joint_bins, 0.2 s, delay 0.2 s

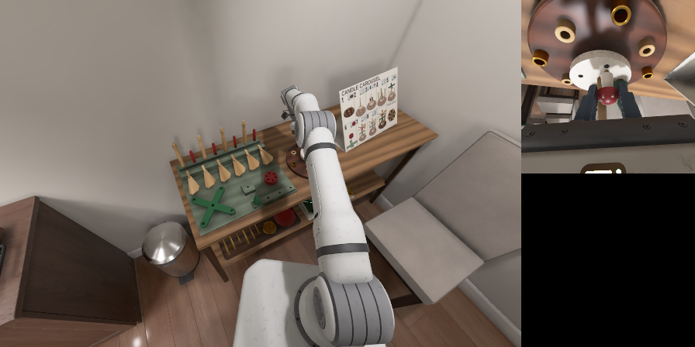R joints -10 73 42 -25 91 -42, 727 19 102, -31 -49 -82, 84 -54 0, 28. Torso joints 532. Camera -2 159 776, 61 7 -79, 12 -99 0

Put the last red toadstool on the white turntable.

129 132 122 130 132 131 58 128
